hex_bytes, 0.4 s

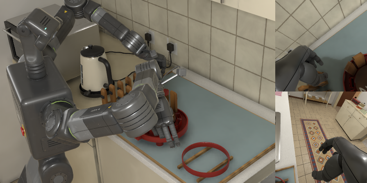R 56 910 1158, 28 96 0, 1 0 -100, 59, tips 15 10 125, 23 84 125, 6 83 126, -10 40 66, -22 39 59. L 21 986 1675, 1 100 0, -77 1 -64, 12, tips 15 -27 125, 15 -66 126, 6 -43 74, -10 -40 66, -21 -39 59. Base. Camera 1186, -4 53 84, 100 7 0

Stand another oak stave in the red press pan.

7FF7FC7FF8008008006408008008008008008008008008008008008008008008004087B195F7E87FC802DE5800800800800800800800800800800800800800800800800800800
